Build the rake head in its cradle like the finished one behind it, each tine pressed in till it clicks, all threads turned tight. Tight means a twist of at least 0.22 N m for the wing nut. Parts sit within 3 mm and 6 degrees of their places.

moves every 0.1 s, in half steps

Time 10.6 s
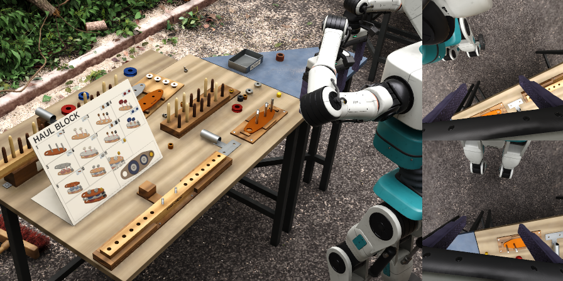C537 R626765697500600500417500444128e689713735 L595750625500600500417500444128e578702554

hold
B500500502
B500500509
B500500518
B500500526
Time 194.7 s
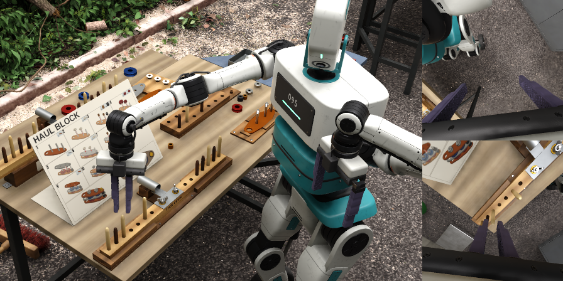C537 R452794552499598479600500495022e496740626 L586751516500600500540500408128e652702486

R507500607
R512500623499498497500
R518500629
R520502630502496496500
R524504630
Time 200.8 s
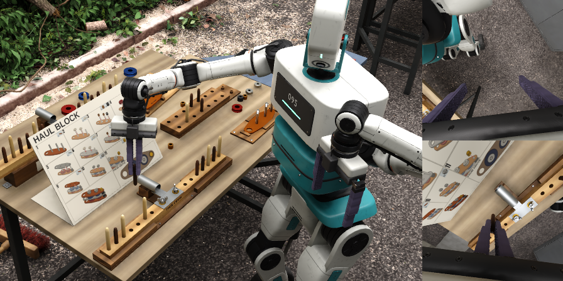C537 R456793586500597477600499496010e492752663 L586750516500600499540499408128e652701486

R492524374502500501500
R500530384
R507536396501500503500
R508540427
R508538456
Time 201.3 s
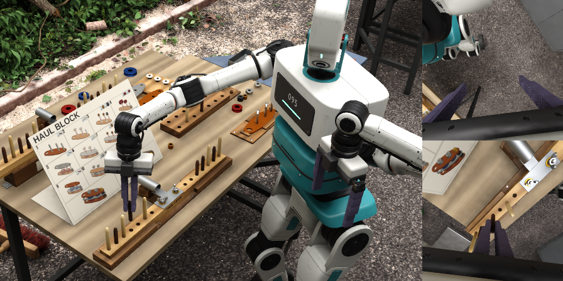C537 R456801557499598480600500496010e495748634 L586751516500600499540499408128e652701486

R503524481
R500510496
hold
hold
R501506498
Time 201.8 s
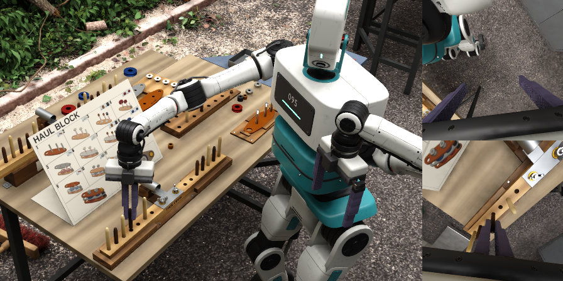C537 R456804555499598479600500496011e496749632 L586750516500600500540500408128e652701486

R499512497
R498518499
R500522500
R501526498
R500530500
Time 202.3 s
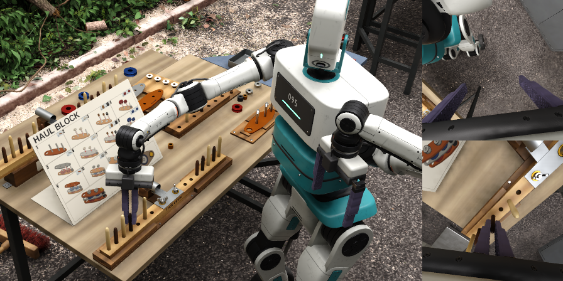C537 R456810554499598479600500496011e497751632 L586750516500600500540500408128e652702486

R500530500
R500532500
R500534500
hold
R499526502
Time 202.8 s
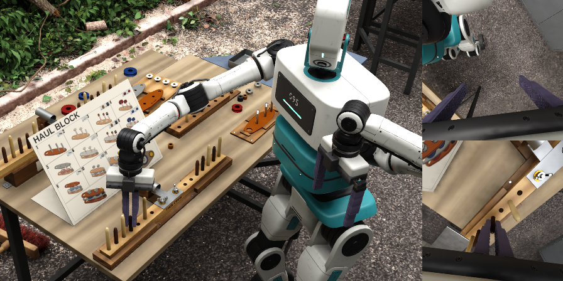C537 R456811554498598478600501496011e497752632 L587750517500600499540500408128e652702486

R499520502
R499518502
R499518502503502499500
hold
hold
R498502499500500500500
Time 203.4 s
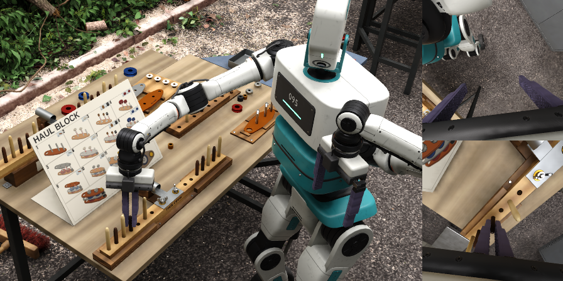C537 R456811554499598478600500495011e497752632 L586750517500600499540500408128e652702486

hold
hold
hold
R500500500500500500500
hold
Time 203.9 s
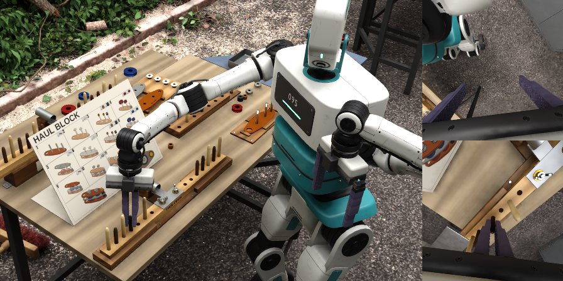C537 R456811554499597478600500496011e497752633 L586750516500600500540500408128e652701486

hold
hold
R500500500500500500511
hold
hold
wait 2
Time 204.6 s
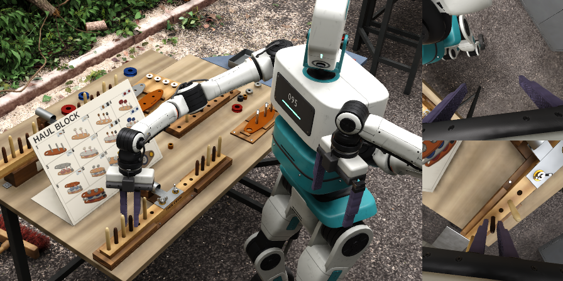C537 R456811554499597477600500496022e497752633 L586750516500600500540500408128e652701486

hold
R500494500503500499500
R500474500
R499454502503500499500
R498448508502500501500
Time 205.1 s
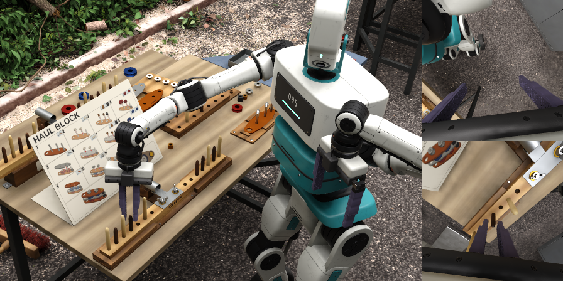C537 R456804555499598479600500495022e496749632 L586750516500600500540500408128e652701486

R498452517
R493458546499498502500
R492462576497498501500
R498466604497498501500
R502466620498498504500
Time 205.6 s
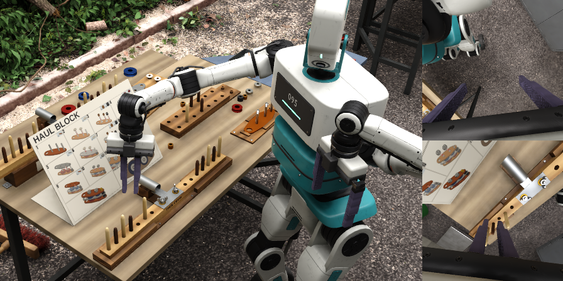C537 R455793574497597477600502497022e492749649 L586750516500600500540500408128e652702486

R508470626499496502500
R516476625499496502500
R522482626
R525486628500498500500
R528490627503496499500
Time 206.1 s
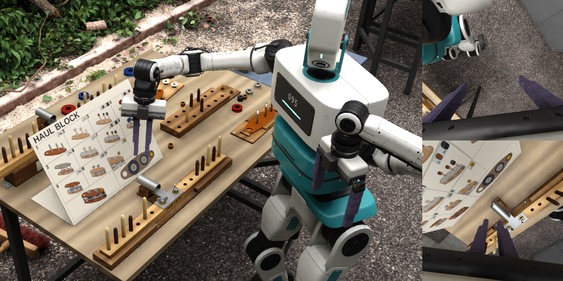C537 R461787609494597476600506499022e496750683 L586750516500600500540500408128e652702486

R532494628503496499500
R535498627503496499500
R535500627505498498500
R537504628505498498500
R538506626505498498500
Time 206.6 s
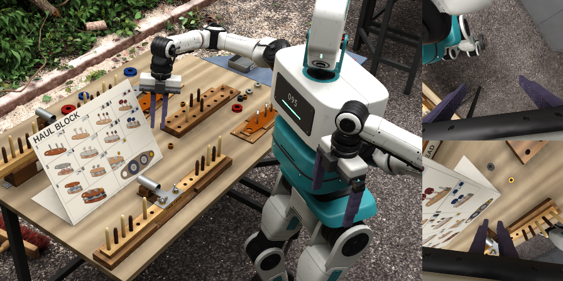C537 R471787644494598480600506502022e514742714 L586750516500600500540500408128e652702486

R541508625508498498500
R542510623508500498500
R541512625508500498500
R540512627511500497500
R540514627511500497500e587412512
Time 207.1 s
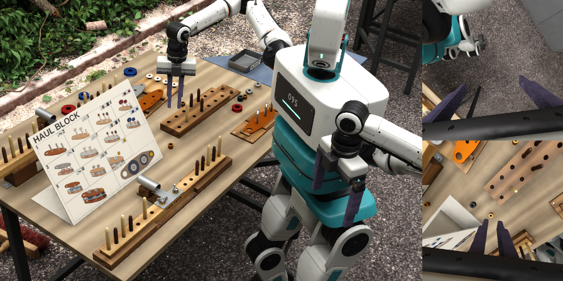C537 R483790679496599488600504503022e542713731 L586750516500600500540500408128e652702486

R540516627511500497500e581436506
R538518626511500497500
R537520623511500497500
R535522615511500497500
R528520602508500498500
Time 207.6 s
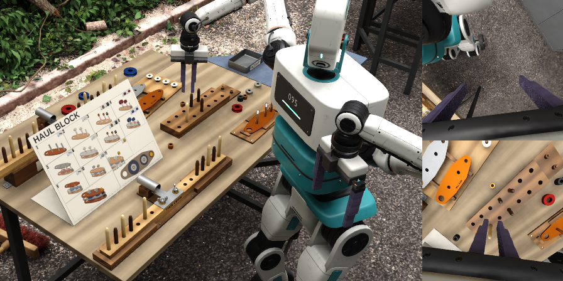C537 R494796712499600496600501503022e561699731 L586750516500600500540500408128e652702486

R519516581508502498500
R513512555
R506506526505500498500
R501502507
hold
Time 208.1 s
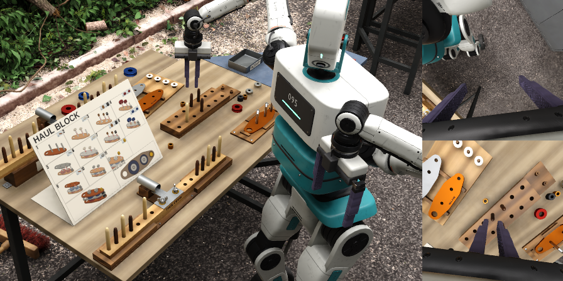C537 R496798722500600500600500502022e563698730 L586750516500600500540500408128e652702486

R500500500500500500500
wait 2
R498522499
R498546499
R500556500e480524507
R500556500
